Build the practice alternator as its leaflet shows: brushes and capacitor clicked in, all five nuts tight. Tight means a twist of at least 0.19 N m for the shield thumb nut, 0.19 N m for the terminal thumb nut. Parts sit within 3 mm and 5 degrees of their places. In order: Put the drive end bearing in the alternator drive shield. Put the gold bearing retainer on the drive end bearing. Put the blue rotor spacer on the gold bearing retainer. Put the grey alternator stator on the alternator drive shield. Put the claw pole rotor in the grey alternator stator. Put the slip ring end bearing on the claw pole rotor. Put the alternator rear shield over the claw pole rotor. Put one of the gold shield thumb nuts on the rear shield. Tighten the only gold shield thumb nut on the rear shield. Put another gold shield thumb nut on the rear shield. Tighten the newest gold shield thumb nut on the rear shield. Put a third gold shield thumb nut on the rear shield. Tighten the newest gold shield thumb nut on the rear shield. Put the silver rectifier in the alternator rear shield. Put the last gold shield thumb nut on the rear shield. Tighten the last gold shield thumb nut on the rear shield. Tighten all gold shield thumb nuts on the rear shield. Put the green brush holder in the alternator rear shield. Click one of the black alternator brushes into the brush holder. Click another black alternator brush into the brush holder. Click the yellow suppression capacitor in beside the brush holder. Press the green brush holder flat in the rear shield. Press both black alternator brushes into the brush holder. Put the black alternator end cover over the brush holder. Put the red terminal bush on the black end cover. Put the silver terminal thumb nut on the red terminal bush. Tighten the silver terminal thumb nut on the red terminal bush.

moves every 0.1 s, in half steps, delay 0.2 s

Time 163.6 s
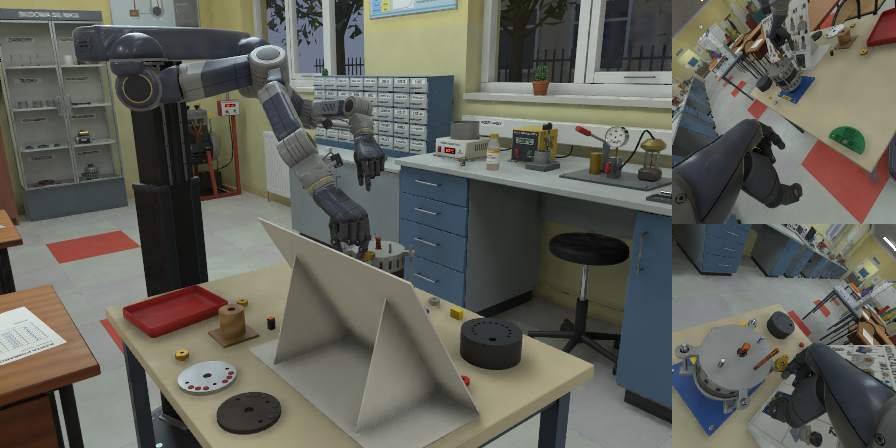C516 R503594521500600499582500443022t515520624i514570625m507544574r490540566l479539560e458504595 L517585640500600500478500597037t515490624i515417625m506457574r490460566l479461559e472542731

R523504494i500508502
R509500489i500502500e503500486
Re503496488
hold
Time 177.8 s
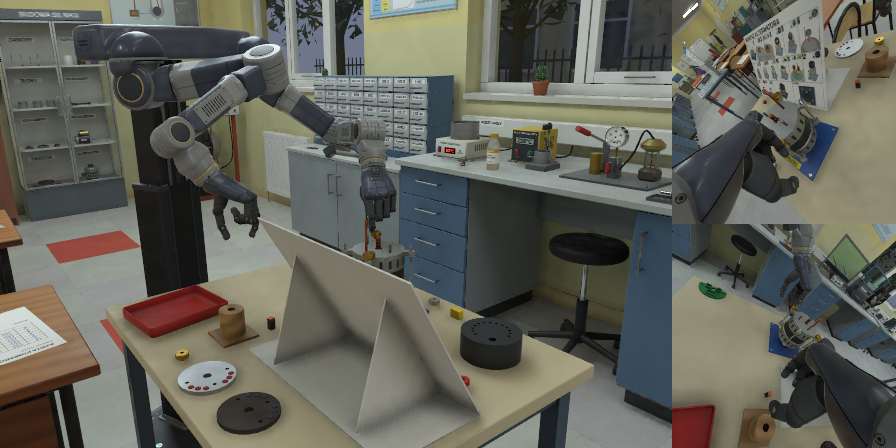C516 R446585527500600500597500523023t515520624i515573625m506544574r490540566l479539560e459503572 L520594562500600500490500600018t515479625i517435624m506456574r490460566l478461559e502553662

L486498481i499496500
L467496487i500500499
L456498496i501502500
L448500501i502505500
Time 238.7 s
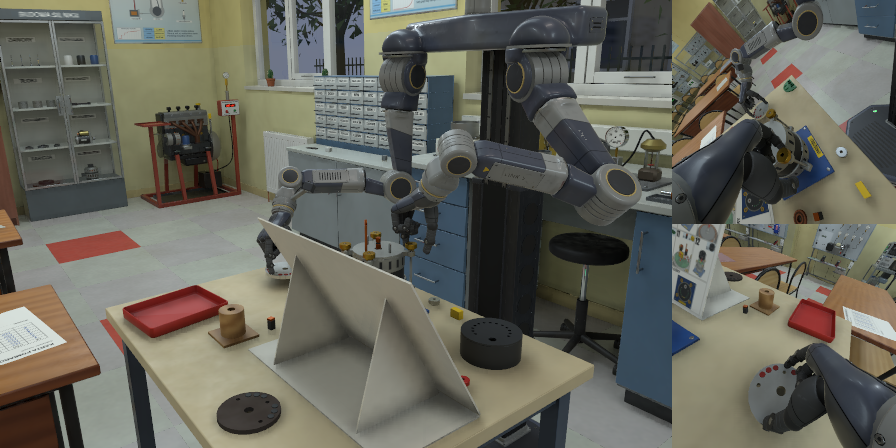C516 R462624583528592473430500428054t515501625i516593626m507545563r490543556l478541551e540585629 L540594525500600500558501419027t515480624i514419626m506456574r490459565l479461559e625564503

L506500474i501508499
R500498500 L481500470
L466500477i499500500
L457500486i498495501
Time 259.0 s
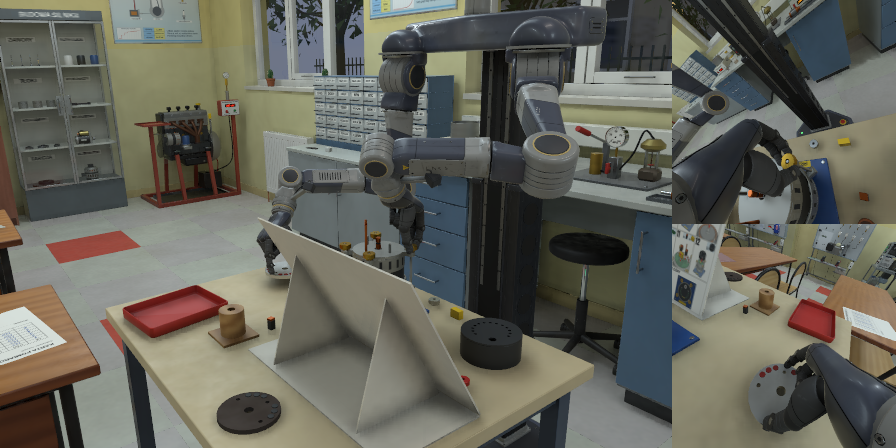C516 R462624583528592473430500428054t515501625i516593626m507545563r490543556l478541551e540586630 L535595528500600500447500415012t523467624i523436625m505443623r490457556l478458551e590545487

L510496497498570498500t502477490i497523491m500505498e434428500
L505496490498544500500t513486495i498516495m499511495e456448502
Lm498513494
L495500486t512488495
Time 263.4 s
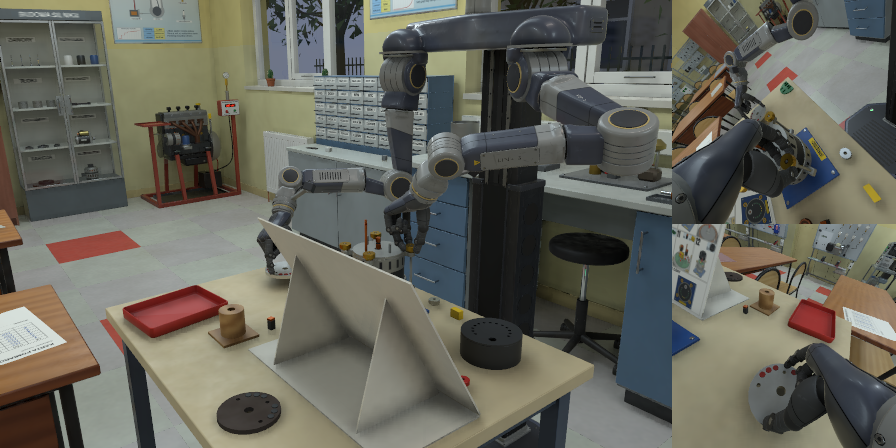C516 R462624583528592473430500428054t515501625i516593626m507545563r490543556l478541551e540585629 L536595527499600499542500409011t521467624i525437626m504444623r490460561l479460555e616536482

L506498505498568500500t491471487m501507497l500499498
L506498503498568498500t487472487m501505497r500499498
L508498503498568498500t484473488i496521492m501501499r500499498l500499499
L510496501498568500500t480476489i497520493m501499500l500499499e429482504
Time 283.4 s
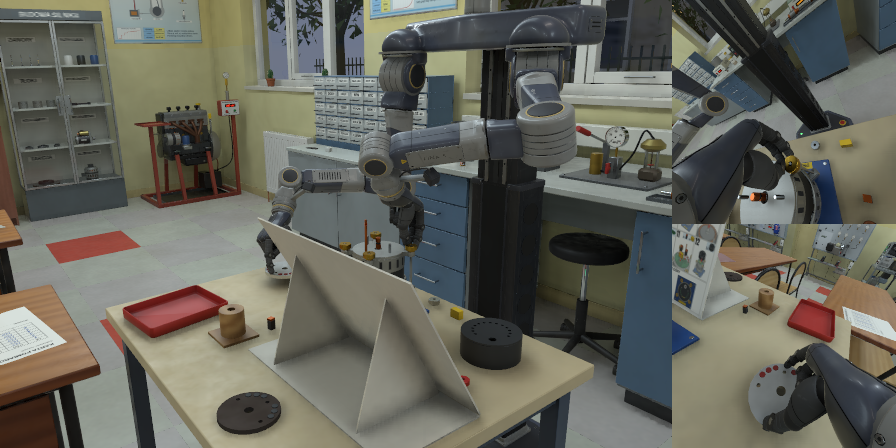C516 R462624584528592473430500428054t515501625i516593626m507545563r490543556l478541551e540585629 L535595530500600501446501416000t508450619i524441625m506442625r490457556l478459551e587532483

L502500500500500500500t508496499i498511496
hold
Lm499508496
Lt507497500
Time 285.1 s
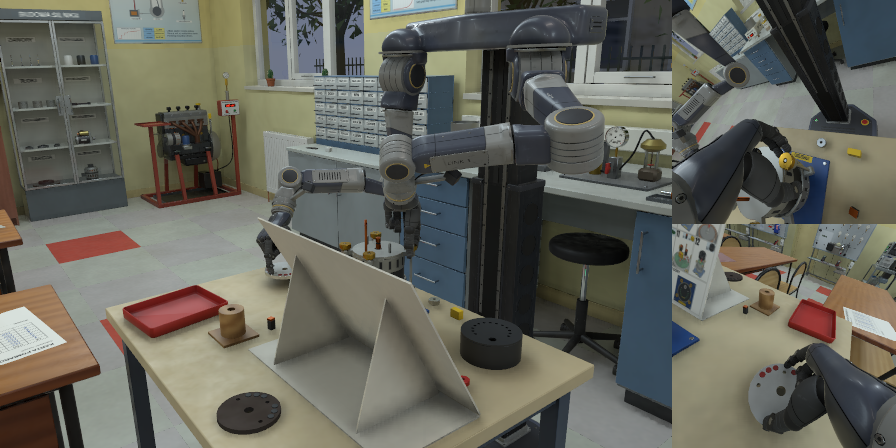C516 R462624583528592473430500428054t515501625i516593626m507545563r490543556l478541551e540585629 L536595527501600499489499401041t517485625i524430625m506429626r490460564l479461559e601535481

L496500500500402502500m499500501
L500500500500408500500t500499500
L502500502500422502500t500495500i500504500m499503501
L502500500500456502500t500488500i500510501m500511501
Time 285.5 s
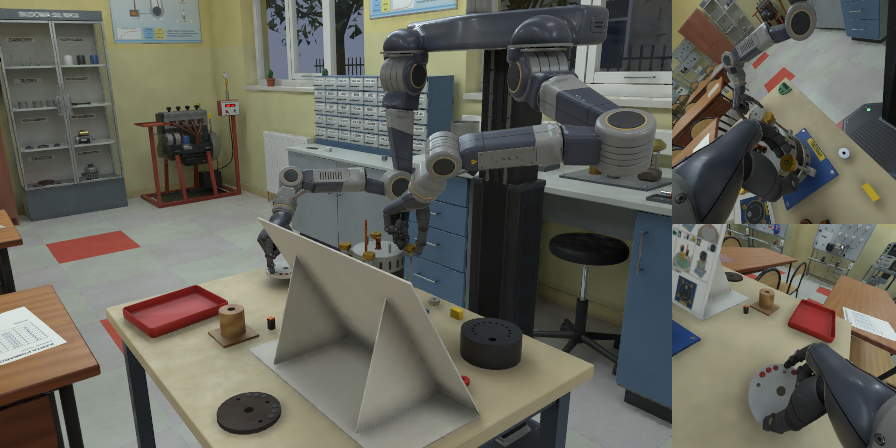C516 R462624583528592473430500428054t515501625i516593626m507545563r490543556l478541551e540585629 L536595527501600499559499420032t515477625i524430625m507431624r490460566l479461559e622536483

L502500502500490500500t500488500i500511500m500512500
L500502500498506500500t500496499i499501499m500501499
L500502502498508500500t501485494i498504497m500502497r500500498l500500498
L502500502500508500500t503472488i498510496m499507495r500500497
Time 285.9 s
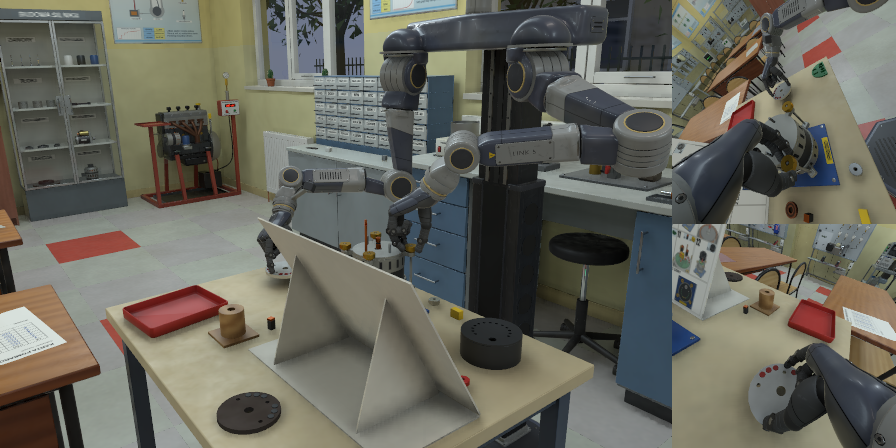C516 R462624583528592473430500428054t515501625i516593626m507545563r490543556l478541551e540585629 L536595528500600499583499445017t515471626i525438626m506440626r490460566l479461559e628537486

L502498502500512500500t504467485i498515495m499512494r500500497l501500497
L500498504500534500500i498515494r500500497
L500498504500556498500t504468486i497519493m500514494r500500497l501499498
L500498504500566498500t502468486m500512495r500500497l500500498
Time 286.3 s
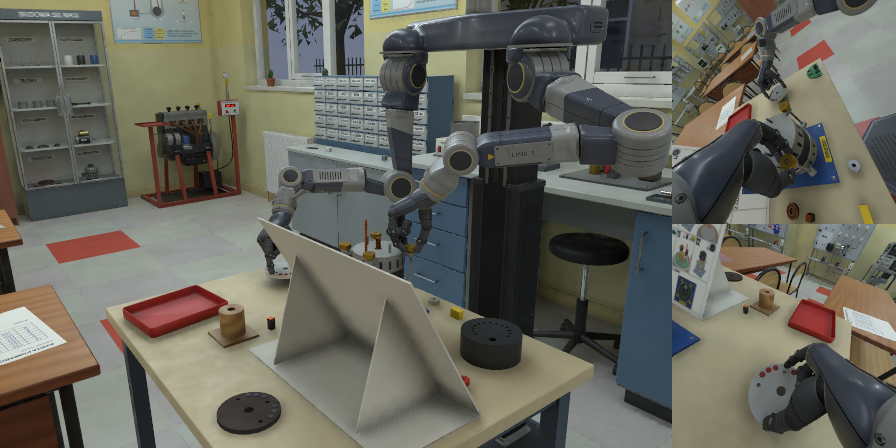C516 R462624583528592473430500428054t515501625i516593626m507545563r490543556l478541551e540585629 L536595527500600499578499437014t516467623i524436625m505440623r490460563l479461557e626536485

L501498506500568498500i497520493r500500497l500500498
L503498506500566500500t497468485m500509496l500500498
L503498506500566500500r500499497l500499498e431492490
L503498506500568498500t493469485i497521492l500499498
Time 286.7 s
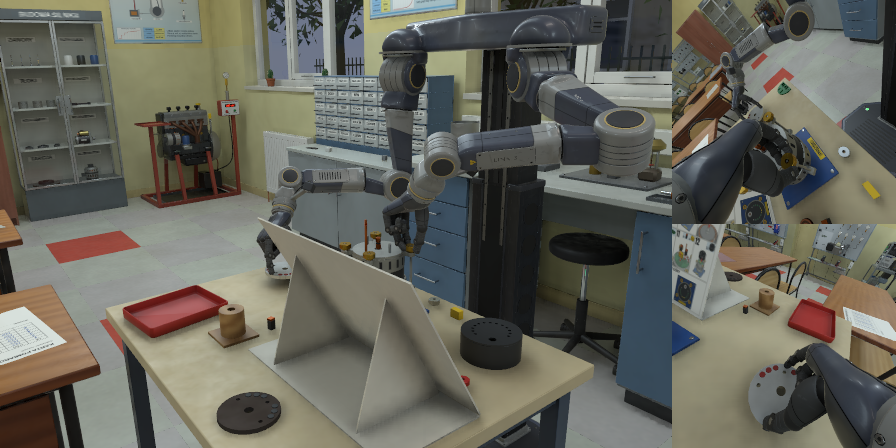C516 R462624583528592473430500428054t515501625i516593626m507545563r490543556l478541551e540585629 L536595527501600499545498411012t521467624i524435625m505443623r490460560l479460554e618536482

L505498506500568498500t490470486
L506498505500568498500t487471486i498522491m501504497r499499499l500499499e428486498
L508496505500568498500t484471486i499523491m501502498l500499499
L510496503500570498500t481473486i499524491m501500499r500499499
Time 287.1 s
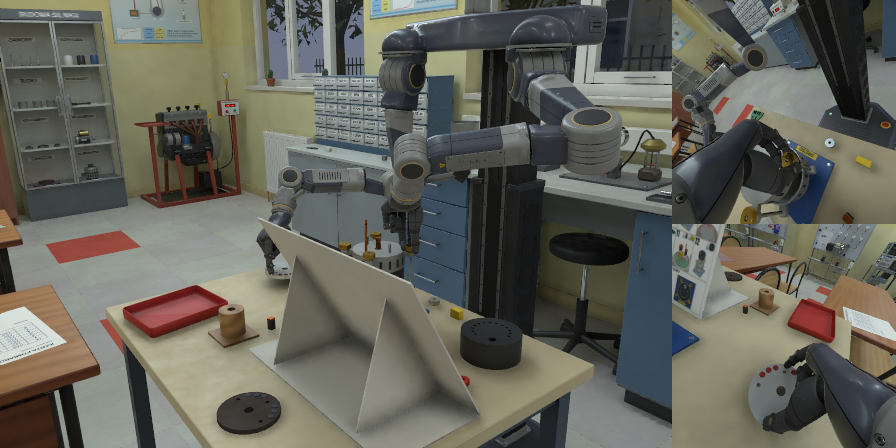C516 R462624583528592473430500428054t515501625i516593626m507545563r490543556l478541551e540585630 L535595527500600499498499400008t528464623i522434625m505448621r490459557l479459552e604535481

L510496503500564498500t479473487r500499499e437484507
L514496503498538498500m501498500r500498499
L514496499496514500500t510473488i494522493m500505498
Lt513484493
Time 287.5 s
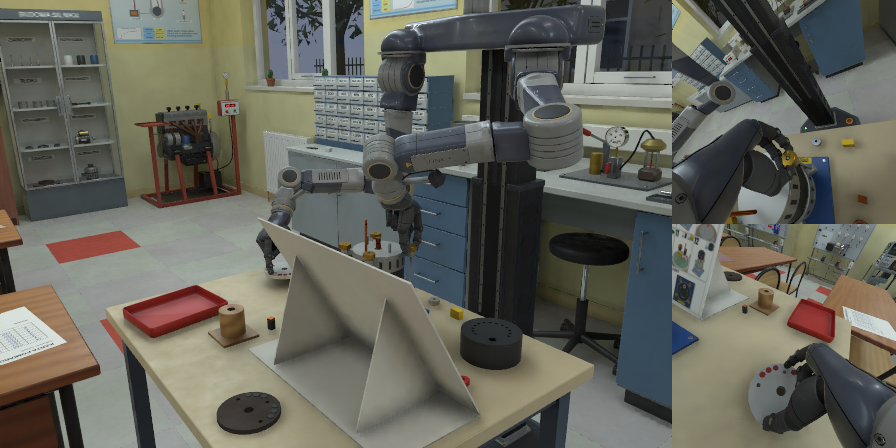C516 R462624583528592473430500428054t515501625i516593626m507545563r490543556l478541551e540585630 L534595528500600500452501412003t509460621i527434626m505450620r490458556l478458551e589532482

Lt511491497i497512496
L500502496500500500500t511492497
Lt511491497
Li498513496m498514494
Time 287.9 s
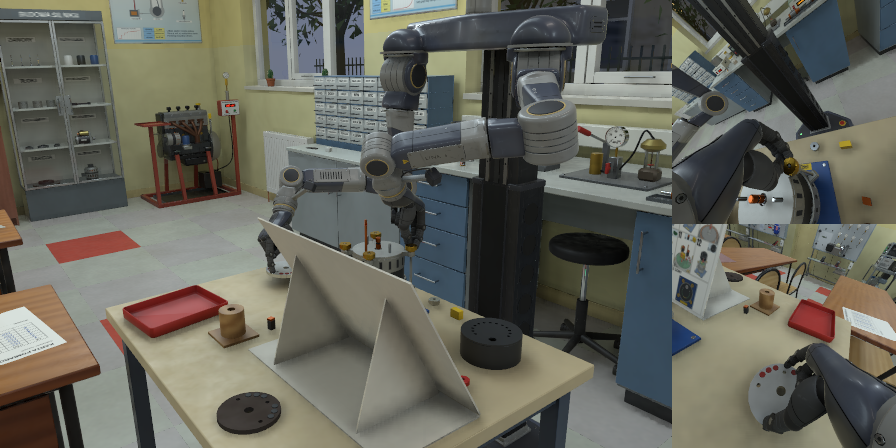C516 R463624584528592473430500428054t515501625i516593626m507545563r490543556l478541551e540585629 L536595530501600500446500416000t506447616i523443624m507442624r490457556l478458551e587531482

hold
Lm499515493
L499502488498496500500t509498500i498506497m500509495r500501502l500500501
L498502482496492502500t506514505i499495500m500498498r500501503l501502503
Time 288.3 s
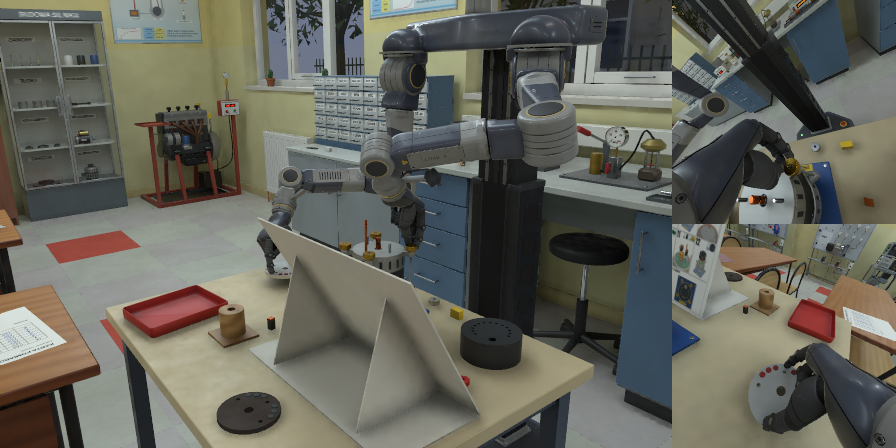C516 R462624583528592473430500428054t515501625i516593626m507545563r490543556l478541551e540585629 L536595530501600501446501416000t507447617i524445625m506442626r490457556l478458551e588532482

L500502482496490502500t507527507i500488501m500489500r500502508l501502507
L500500482496490502500t507533507i501487500m500489500r500501505l500501504
L502502482496492500500t508538508i500490500l500500502
L504508482496488500500t508538507i500496500r500500502l500500502
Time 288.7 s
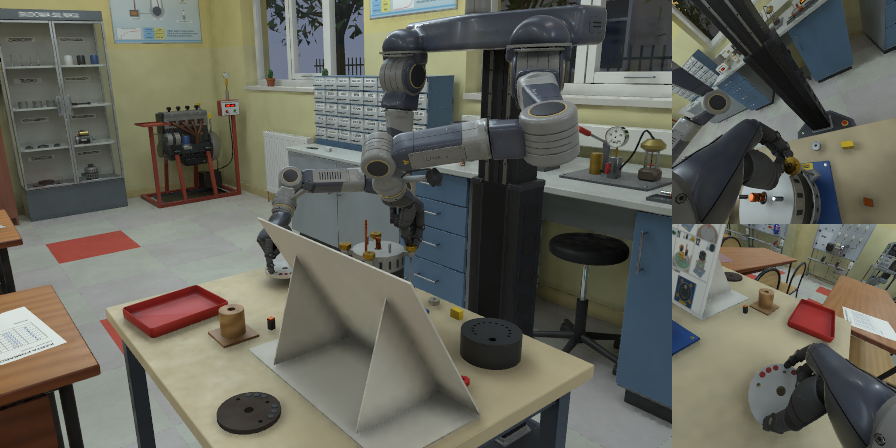C516 R462624584528592473430500428054t515501625i516593626m507545563r490543556l478541551e540585629 L536595530500600501449501414000t508447616i523439625m507437625r490458560l479460555e589532482

L506512482496456500500t510535506m500500499e545508494
L505504494498420500500t505508502m500501500r500500502e581514493
L506498501500404502500t500492501l500500501
L506498505500400502500t498487500r500501501e604514503
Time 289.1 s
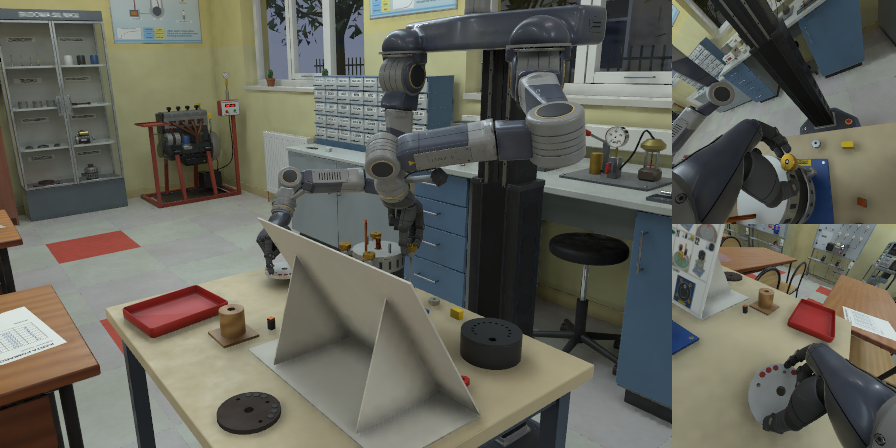C516 R462624583528592473430500428054t515501625i516593626m507545563r490543556l478541551e540585629 L535595527500600499471499404045t517489624i524430625m507430625r490459564l478460558e598533481

L502498504500400502500r500501501
L494498499498400502500r500501501
L494500497500404502500t500498500m498498500e575498517
L500502500500410500500i500502500m499501500e568518526
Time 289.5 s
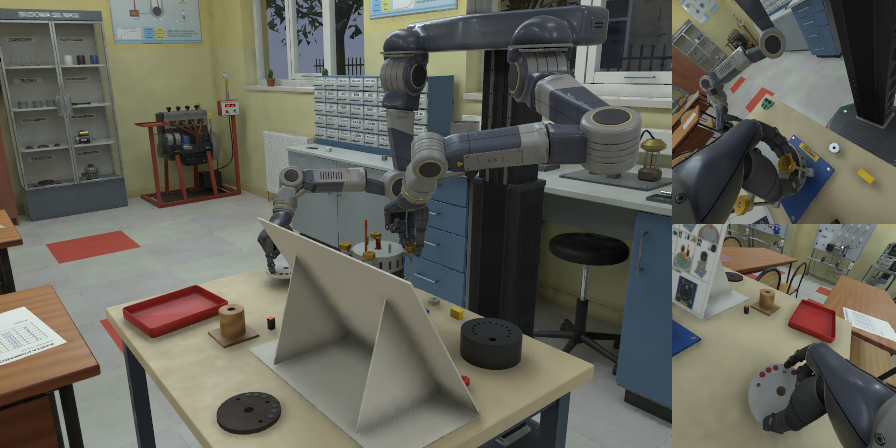C516 R463624583528592473430500428054t515501625i516593626m507545563r490543556l478541551e540585629 L537595528501600499535499406032t515478625i524430625m507432625r490459565l478461559e615535482

L502500500500438502500t500490500i500510500m500510500e544534530
L500500502500476502500t500487500i500511501m500511501
L500502502500500500500t500492500i500503500m500504500
L500500500498508500500t501488496i498505497m500502498r500500499l501500499
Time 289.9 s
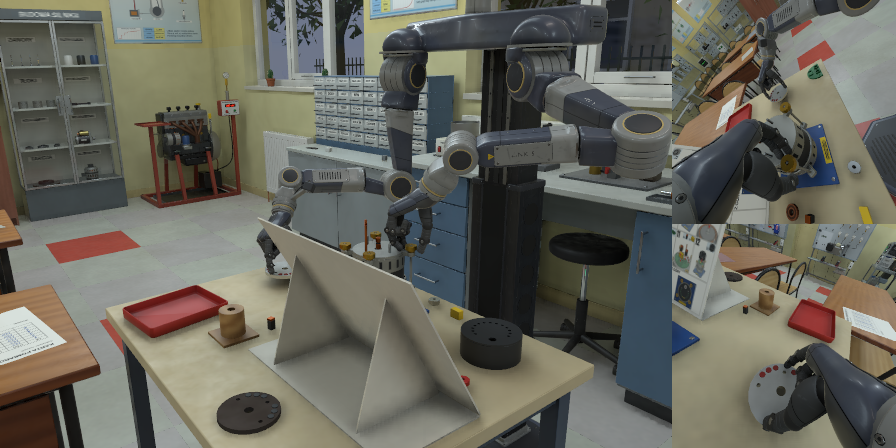C516 R462624583528592473430500428054t515501625i516593626m507545563r490543556l478541551e540585629 L536595527500600500584500446020t515472625i524436626m506437625r490460566l478460559e630540487

L502502500498508500500t503475490i497511495m500507495r500500497l501500498
L502500502500510500500t504468485i497516493m499512493l501500497
L500498502500526500500t504468485i497518493m499512494r500500497
L500498504500548498500t504467485i497521492m499514494r500500497l500500498
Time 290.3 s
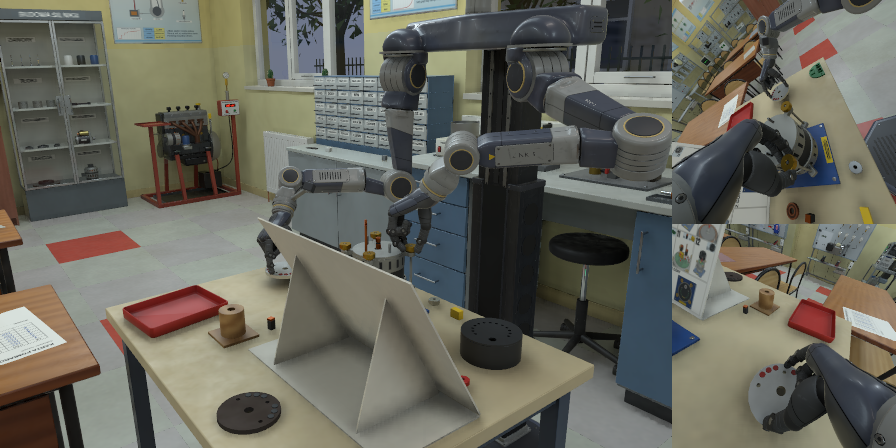C516 R462624583528592473430500428054t515501625i516593626m507545563r490543556l478541551e540585629 L536595527500600499582500443016t515469624i524437625m506440624r490460565l479460558e629539487

L500498504500562498500r500500497l500500498
L502498504500568500500t501467485m500511495r500500497l500499498
L504498504500568500500r500500497l501499498
L504498504500566500500t496467484i497523491m501508496l500499498
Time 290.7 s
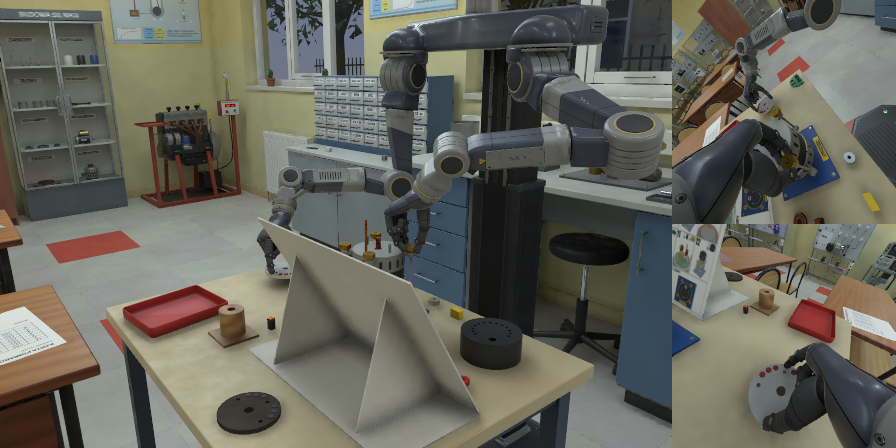C516 R462624583528592473430500428054t515501625i516593626m507545563r490543556l478541551e540585629 L535595527500600499560499420013t519468624i523436626m505443623r490460561l479460555e622538484

L504498504500566498500e429488488
L506498505500568498500t491469485r500499498l500499498
L508498505498568500500t488470485i498525490m500505497
L508496503498568500500t485470486i498525490m500502499e428480498
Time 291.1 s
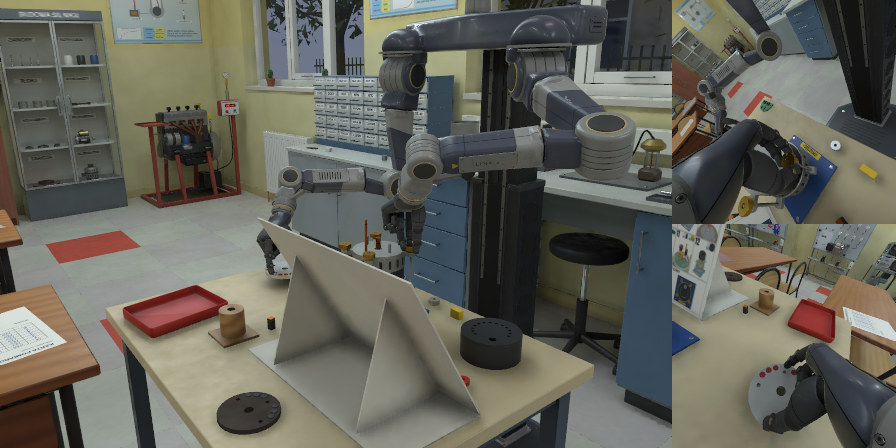C516 R462624583528592473430500428054t515501625i516593626m507545563r490543556l478541551e540585629 L535595527500600500515500401010t526465623i523435626m505446622r490460558l479459553e609537482

L510496503498568498500t482472486i496523491m501499500r499498499e426478502
L508496503500568498500t480476488i492521492e427482506
L512496503500550498500t483477489i494519494m501497501
L514496503498524500500t492479491i496524492m501496502
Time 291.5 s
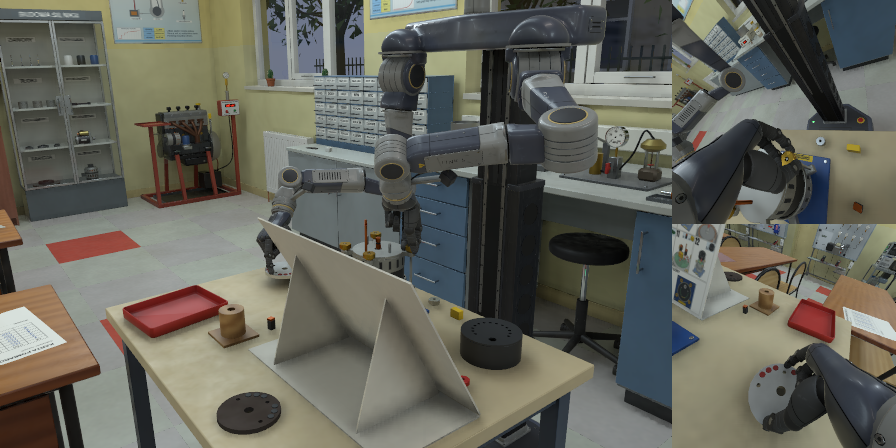C516 R462624583528592473430500428054t515501625i516593626m507545563r490543556l478541551e540585630 L534595527500600499467499406006t525463623i527434626m505449621r490459556l479458551e594534482

Lt510480492i496522493m500505498
Lt513489497i496518494
L502500496500500500500t511494499i497513495
L500502496
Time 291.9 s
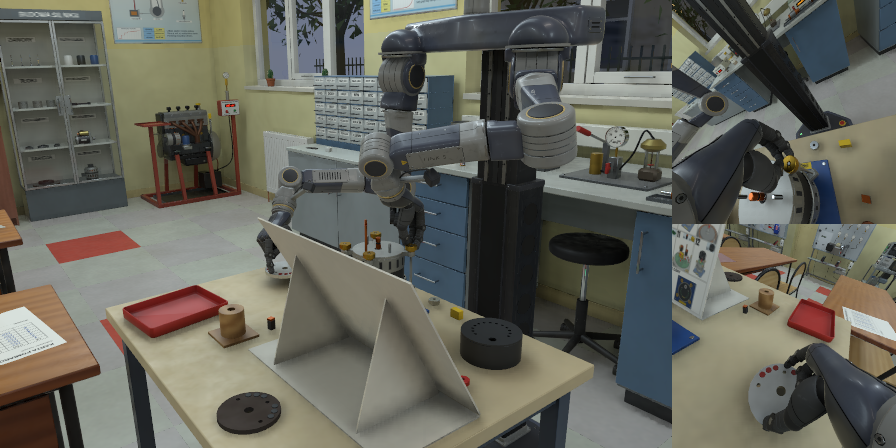C516 R463624584528592473430500428054t515501625i516593626m507545563r490543556l478541551e540585630 L536595529500600500446500416000t506448616i524442625m506444624r490458556l478458551e588532482

Lt510493498i498513495m499511495
Lt510493498
hold
L501504490498496500500t509496499i498511496m500510494
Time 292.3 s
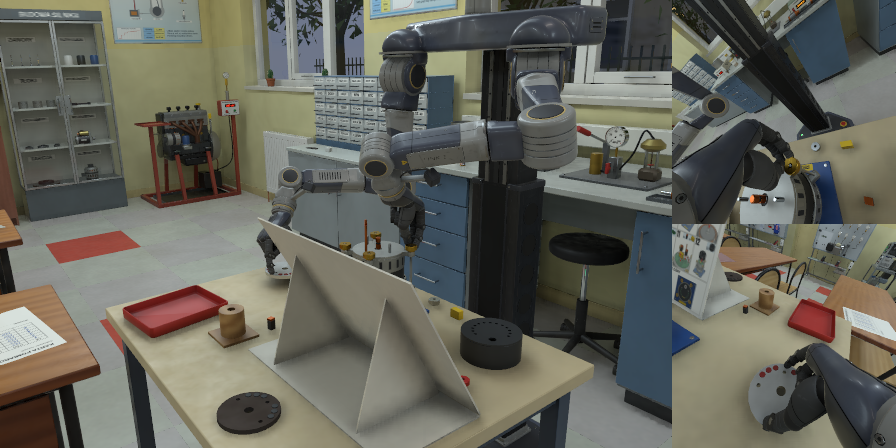C516 R462624583528592473430500428054t515501625i516593626m507545563r490543556l478541551e540585629 L536595530500600501446501416000t507448617i524443625m506442625r490458556l478458551e588533483

L501504486496492502500t507509504i499501499m500502498r500501504l501501503
L501504484494490501500t504523506i501491500m500491500r500502508l501503505
L501502484496490500500t503529506i501488500m500488500l500502504
L501502484496490500500t504534507i500488500m500490500l500501502
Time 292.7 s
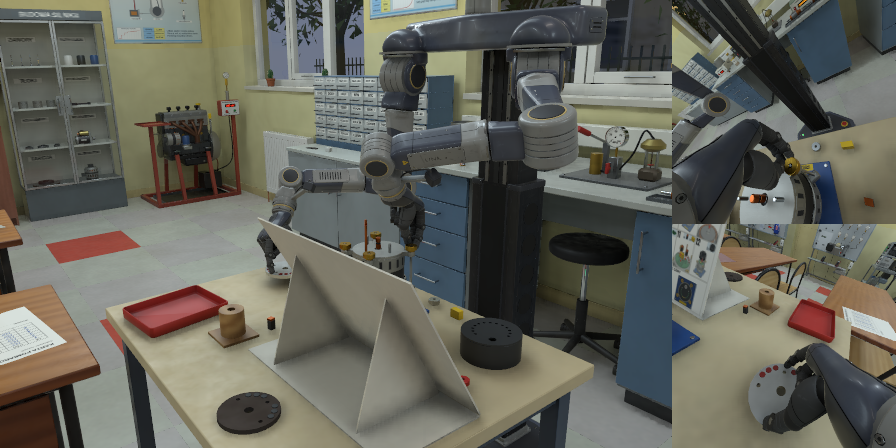C516 R462624584528592473430500428054t515501625i516593626m507545563r490543556l478541551e540585629 L536595530500600501447501415000t507447617i524443625m507441626r490458557l479459552e588533482

L503508484496490500500t507534507i499494500m500495500r500500502l500500502
L505510488498470500500t511530505r500500502
L504502498500434502500t507506502r500500502l500500502e567512494
L504498502498410502500t502493501m500501500l500500502
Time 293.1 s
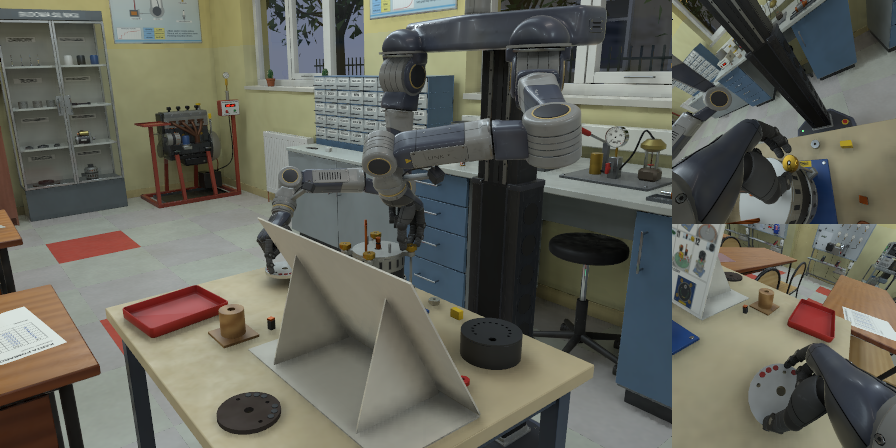C516 R462624583528592473430500428054t515501625i516593626m507545563r490543556l478541551e540585629 L535595528500600499452499412032t511477623i524430625m507430626r490460564l479461556e590533482

L504498502498402502500t499489500e600516503
L502498502500400502500
L498498500500400502500e595510514
L494502497500404502500m499499500
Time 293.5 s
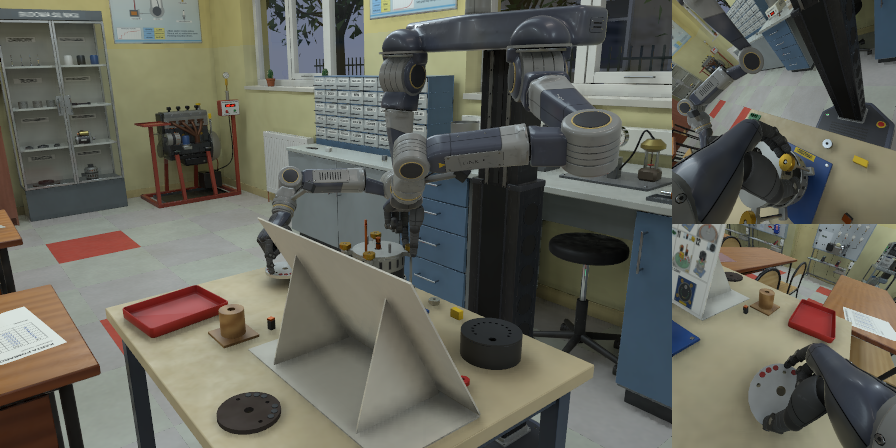C516 R463624583528592473430500428054t515501625i516593626m507545563r490543556l478541551e540585629 L536595528501600499510498400035t516480625i524430625m507430626r490460566l478461559e608536481

L498502500500408502500m499499500
L502500502500424502500t499495500i500504500m500505500
L502500502500460502500t499489500i500509501m500511501e523500508
L502500502500492500500t500489500i500510500m500511500
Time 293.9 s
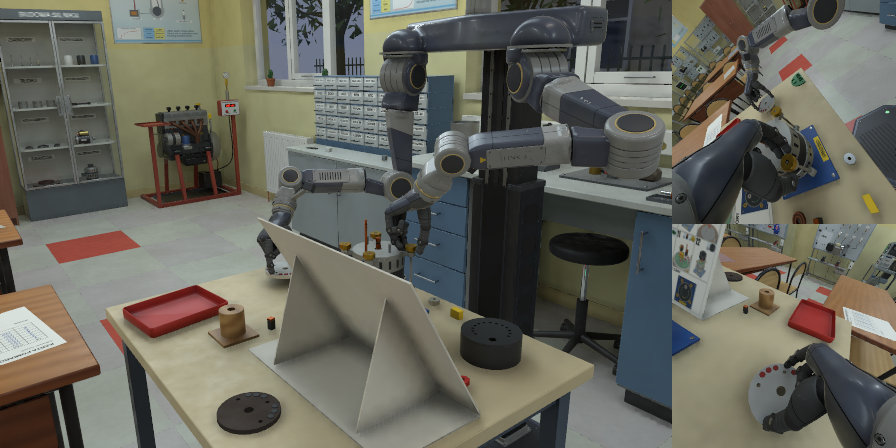C516 R462624583528592473430500428054t515501625i516593626m507545563r490543556l478541551e540585629 L536595527501600499573499432030t516477624i524432624m506431625r490460566l478461559e626538485

L502500500500506500500t500496500i500507500m500505500
L502502500500508500500t501496499i500502499
L502502500498508500500t502482494i498508497m499507496r500500498l501500499
L502502502498514498500t503469487i497514494m499513493r500500497l501500497
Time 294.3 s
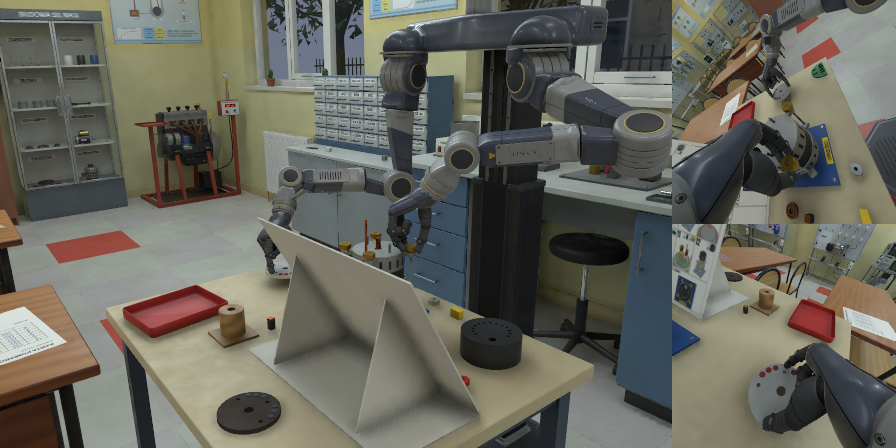C516 R462624583528592473430500428054t515501625i516593626m507545563r490543556l478541551e540585629 L536595527499600500583500444017t515471625i524438626m506440626r490460566l478461559e629538486

L502500502500536498500t504464483i497518493m499516492
L502500502500558500500t504466484i497519493r500500497l501500497
L502500504500566500500i497521492r500500497
L504498504500566498500t500467484l501499498
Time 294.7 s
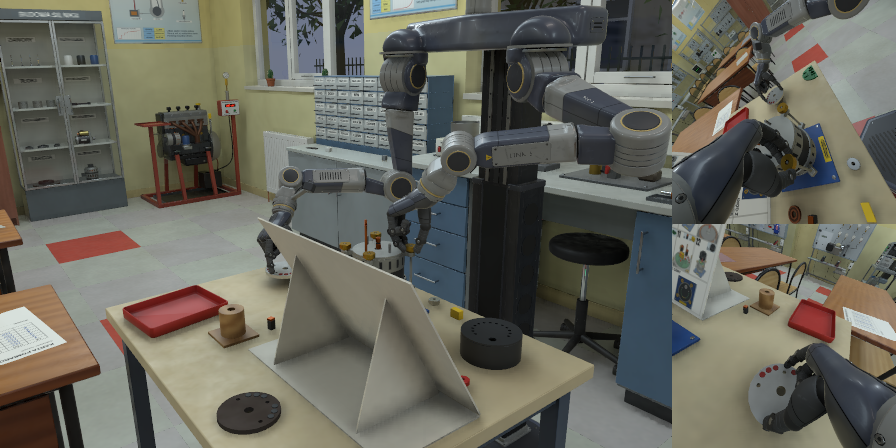C516 R462624583528592473430500428054t515501625i516593626m507545563r490543556l478541551e540585629 L536595527500600499570499429014t517468624i523436625m506442624r490460563l479461556e624536484

L504498504500568498500t497467484m500512494r500500497l500500498
L506498505500568500500t494468485m500510495l500500498e433494490
L506498505500568500500
L508498505498568498500t488470486m500507496r500499498l500499498e426484494
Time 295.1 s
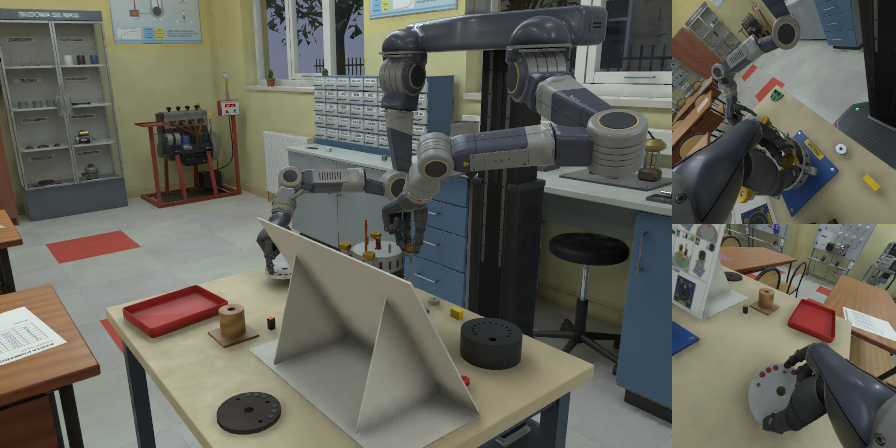C516 R462624583528592473430500428054t515501625i516593626m507545563r490543556l478541551e540585629 L535595527500600499527499404011t524467623i523436626m506446623r490460560l479460554e611536482

L508498503498568498500t485471487m500504498e426482496
L508498503498568498500t482473488m500502499r500499498e426486502
L510496503498568498500t481474488i499520493m501499500r500499499l500499499e431484504
L514498503500562498500t492476489i499520494m501498501e439484507
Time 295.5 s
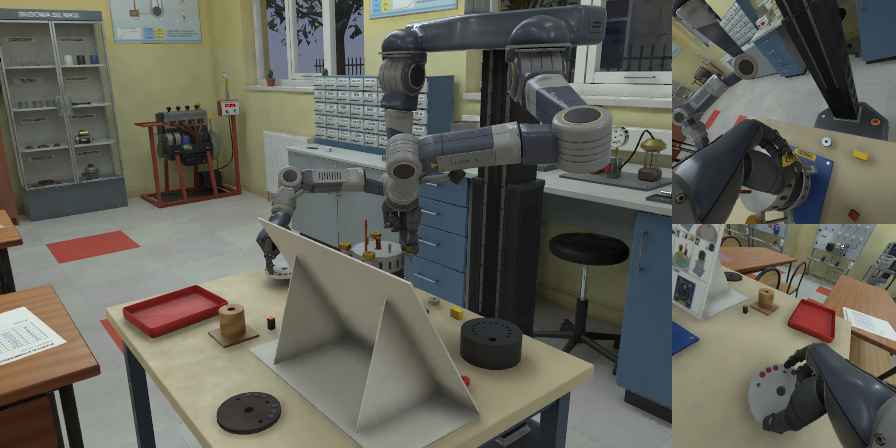C516 R462624583528592473430500428054t515501625i516593626m507545563r490543556l478541551e540585630 L535595527500600499485499401008t528465623i522434626m505450622r490459558l479460552e600534481

L513498493498536500500t510484494i499518494m500507497r499499499e465490505
Lt511493499r499499499l500499500
Lt510494499i498512496m499512494r500499499
Lt510495500m499511495r500499499
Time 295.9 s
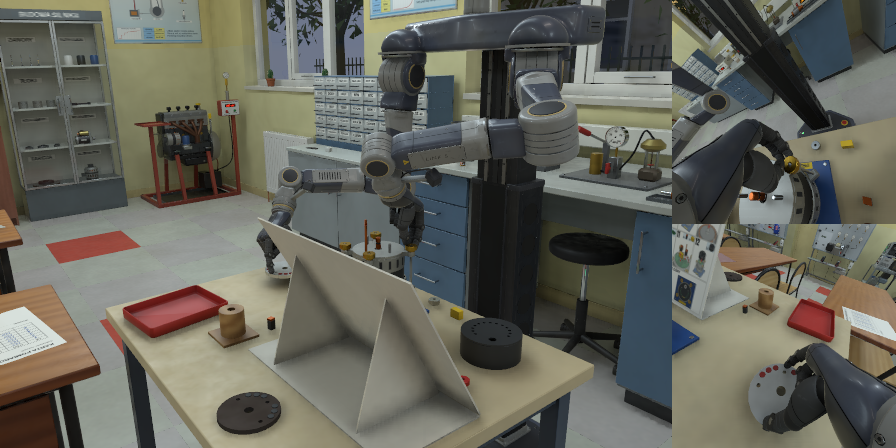C516 R462624584528592473430500428054t515501625i516593626m507545563r490543556l478541551e540585630 L536595530499600501447500415000t507450617i523442625m507443625r490458556l478459551e588532482

L502500498500500500500t509497500i498511497
hold
L503502494
Lt508495499i499511496
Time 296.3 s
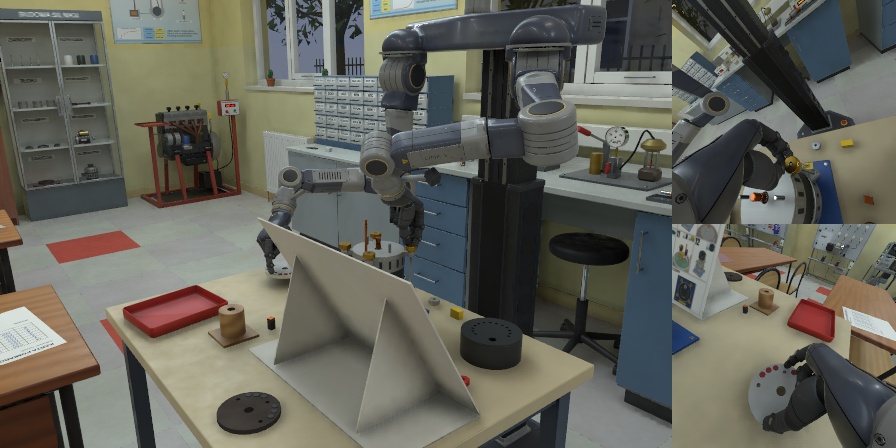C516 R462624584528592473430500428054t515501625i516593626m507545563r490543556l478541551e540585629 L535594530500600502447501415000t508450619i523442625m507443626r490457556l478458551e588532482

L502500500500500500500m498512494
Li498511496
hold
Lt508495498m500511495
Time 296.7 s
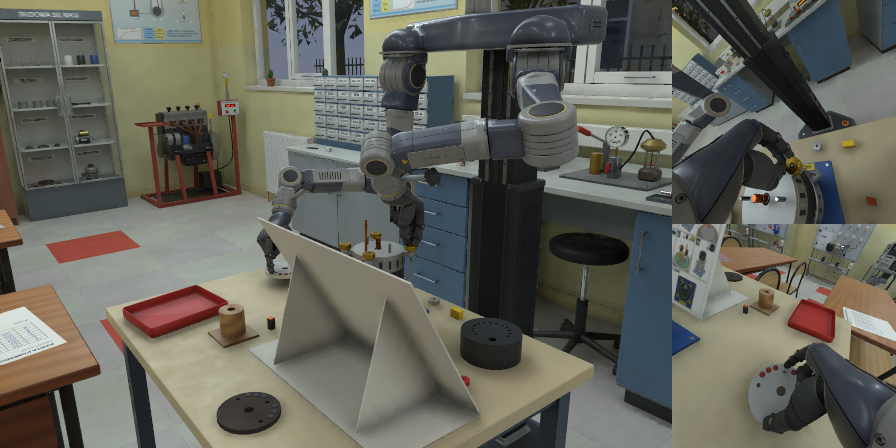C516 R462624583528592473430500428054t515501625i516593626m507545563r490543556l478541551e540585629 L536594531500600503446502416000t509451619i524444625m506444626r490457556l478458551e588532482

L502500500500500500500m500511495
Lt508496498
hold
Lt507496498m499510495
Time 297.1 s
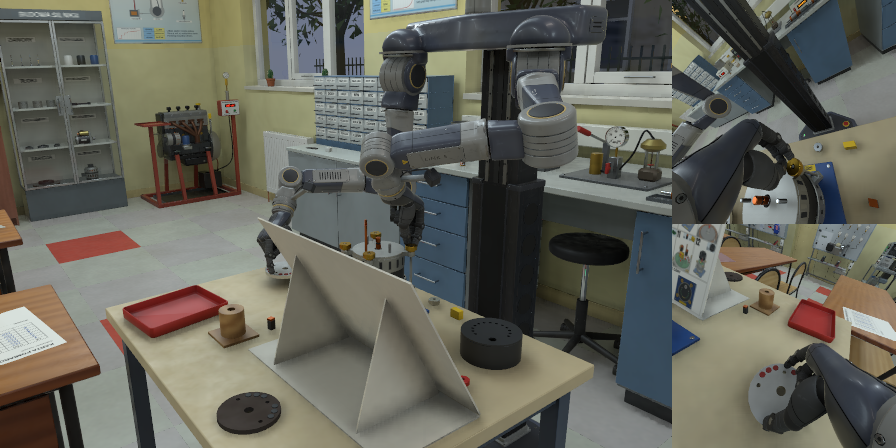C516 R462624583528592473430500428054t515501625i516593626m507545563r490543556l478541551e540585629 L536594531500600503446503416000t510450619i523446625m506444626r490457556l478458551e588532482

hold
L501502490496496500500t507500499i499505498m499506496r500500501l500501501
L500504480490492499500t506512503i500496500m500496499r500501502l500500503
L500504476488490499500t505524505i501488501m500486501r500502505l501502506
L502504478492490499500t503529506i501488500m500485501r500502508l501502507
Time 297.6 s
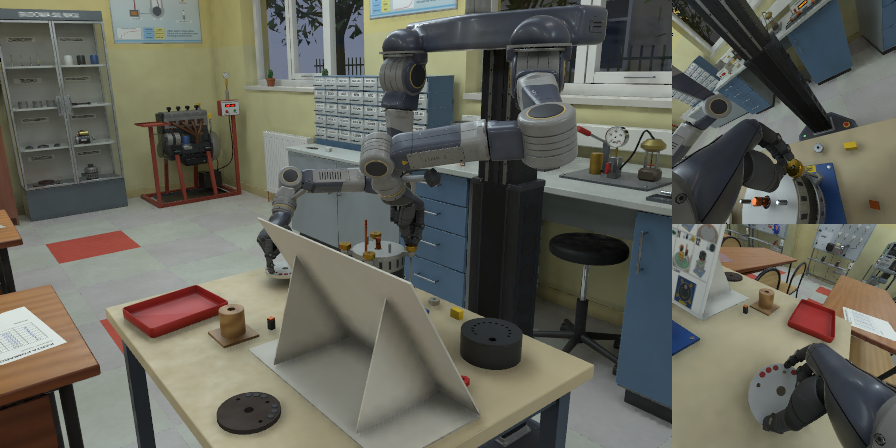C516 R462624584528592473430500428054t515501625i516593626m507545563r490543556l478541551e540585629 L536594531500600503446503416000t510450617i523446625m506444626r490457556l478458551e588532482

L504506480496492500500t504532507i500488500m500490500
L506508480496490500500t507531507i499494500r500500504l501501503
L506510482496466500500t510530507r500500502l500500501
L504504496500430502500t505507502e569512492
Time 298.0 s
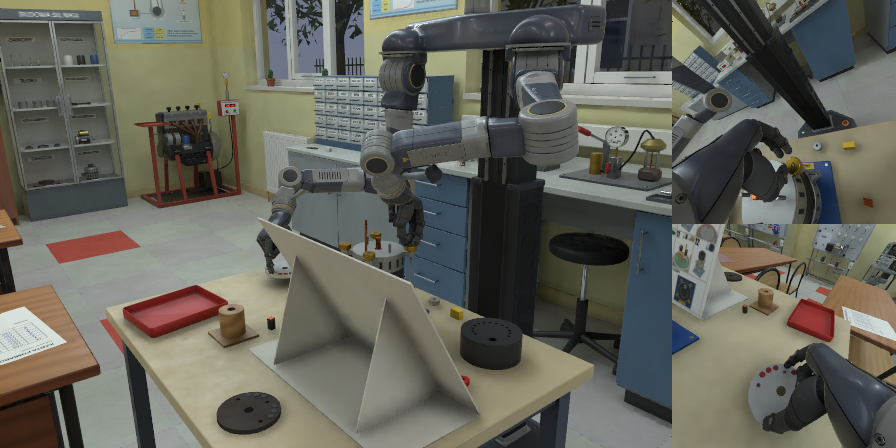C516 R462624584528592473430500428054t515501625i516593626m507545563r490543556l478541551e540585629 L535595528501600498452499412032t512477622i524430625m506429626r490460565l479461559e589532482

L504498502498408502500t500494500r500500501
L504496504498402502500t498490500m500501500
L502498504500400504500e600510509
L496500500500400504500t499496500m499502499
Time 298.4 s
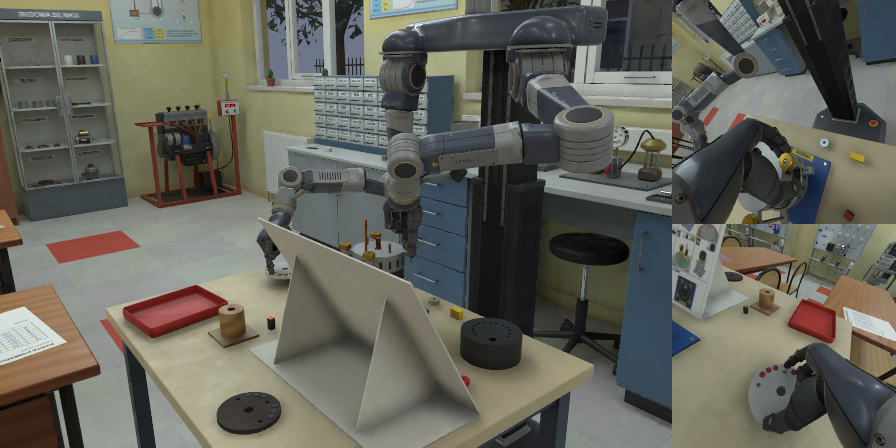C516 R462624583528592473430500428054t515501625i516593626m507545563r490543556l478541551e540585629 L536595527502600498502498400038t516482624i523430625m506429626r490460566l478461559e602534481

L494502497498402502500
L498502500498406502500e572514522
L502500502500428502500t500493500i500506500m500506501e554536531
L500500502500466502500t500489500i500509501m500510501
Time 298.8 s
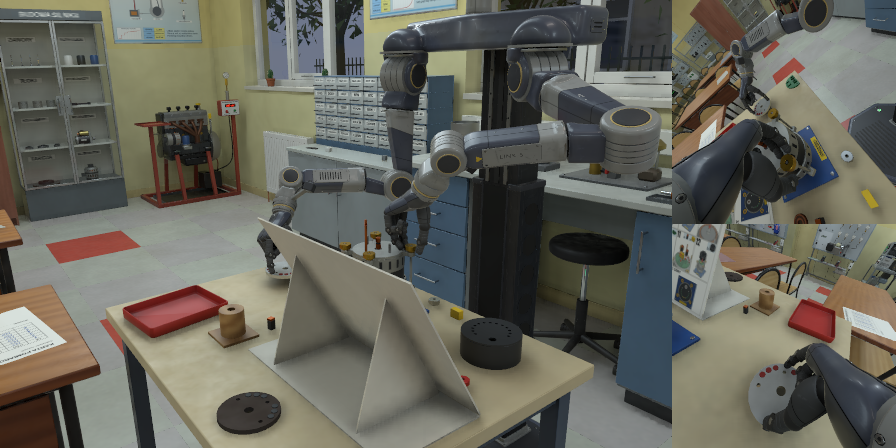C516 R462624583528592473430500428054t515501625i516593626m507545563r490543556l478541551e540585629 L536595528502600498575498433030t515477624i523433625m506432624r490460566l478461559e626536484

L500500502498496500500t500489500i500510500m500511500
L500502500498506500500t500498499i500499499m500499499
L502502500500508500500t502485494i499503497m500502497r500500498l501500498
L502500500500508500500t503472488i498510495m500508494r500500497
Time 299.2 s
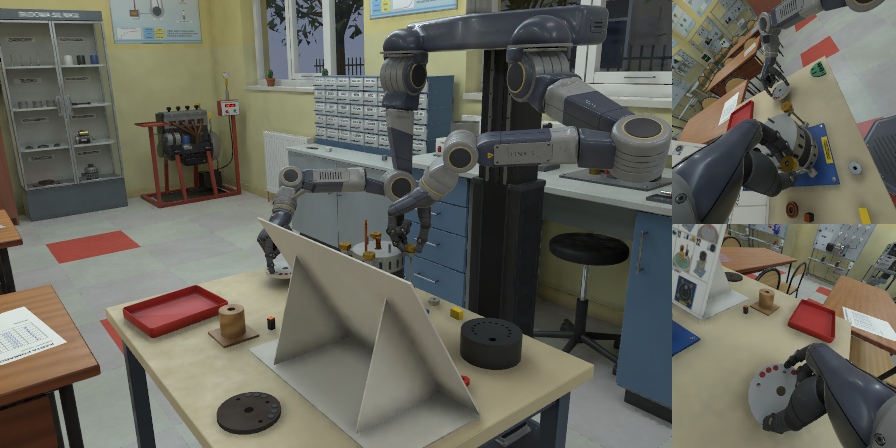C516 R462624583528592473430500428054t515501625i516593626m507545563r490543556l478541551e540585629 L536595528501600498583498444018t515472625i524438626m506440625r490460566l478461559e628540487

L502498502500518500500t504467486i498515495m499512494r500500497l501500497
L500498504500542500500t503470487r500500497
L500498504500560498500t503469487i498518494m499513495r500500497l500500498
L500498504500566498500t502469486i497520493r500500497l500500498
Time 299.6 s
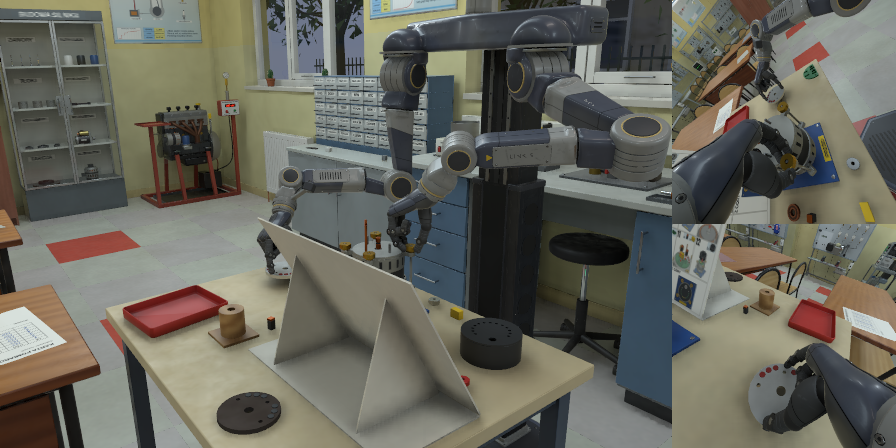C516 R462624583528592473430500428054t515501625i516593626m507545563r490543556l478541551e540585629 L536595527501600498576498435014t516467623i523436625m506440623r490460563l479461557e628539486

L502498504500568500500t500469486r500500497l500499498
L502498504500568500500t498469486m501510496r500499497l500499498
L502498504500566498500t495470486m501508496l500499498
L504498504500566498500e427484490
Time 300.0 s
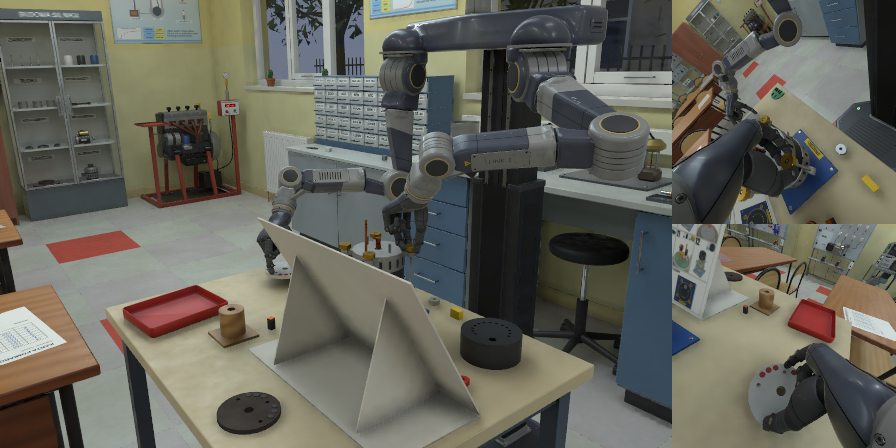C516 R462624583528592473430500428054t515501625i516593626m507545563r490543556l478541551e540585629 L535595527500600498536498407012t523466623i523435625m505444623r490460559l479460554e617538483

L506498505500568498500t489471486i498522491m500505497r500499498l500499498
L508498505500568498500t486472486m501503498
L508496505500568498500t483473487i499524491m501501499e428482502
L510496503498568498500t480474487r499499499e425478506
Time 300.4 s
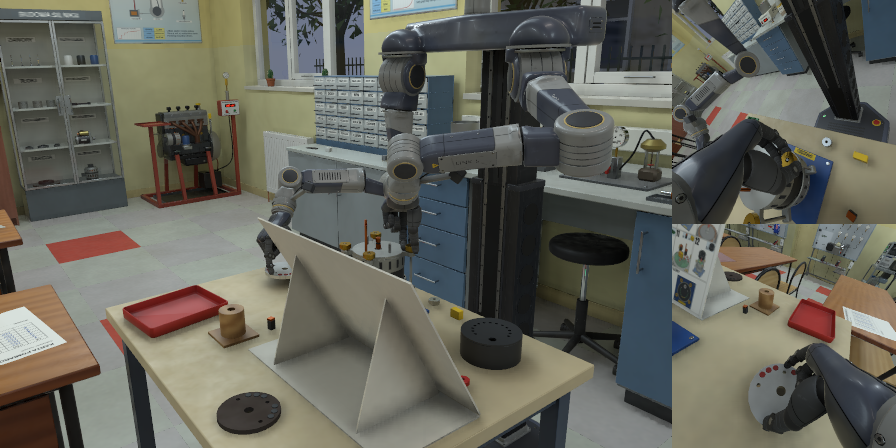C516 R462624583528592473430500428054t515501625i516593626m507545563r490543556l478541551e540585629 L535595527500600499488499401007t529463622i522434625m505448621r490459557l478459552e602536481

L512496501498558498500t479473487m501498501e441484507
L514496503498532498500t486472486i495524490m501497501r500499499
Lt510475489i495521493m500507497
L505498488t513488496r500499500
